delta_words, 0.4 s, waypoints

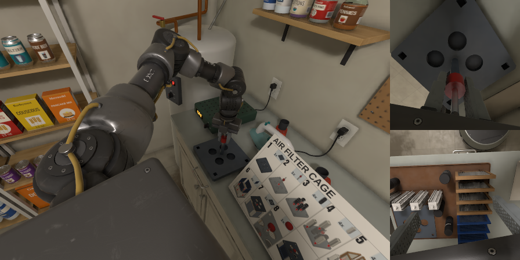R 464 349 -228, 0 100 0, -59 0 81, 110. L 129 583 560, 0 100 0, 90 0 -45, 26. Base. Head 54 43. Camera 1587, 0 69 73, 100 0 0

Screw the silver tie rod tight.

R near 1 L left 1 near 1 cw 53 close 11 B500500500 E499500
